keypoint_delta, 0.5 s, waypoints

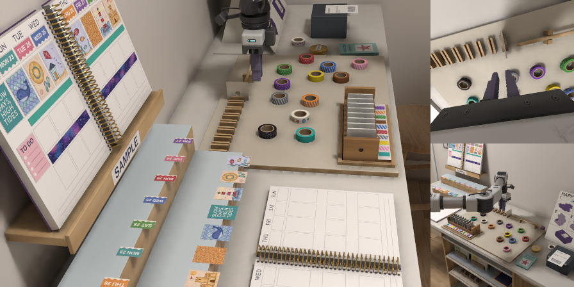R 58 552 1173, 0 100 -1, 21 1 98, 15. Camera 647, -4 53 84, 100 8 0

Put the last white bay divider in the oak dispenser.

R451512526498500502498500502
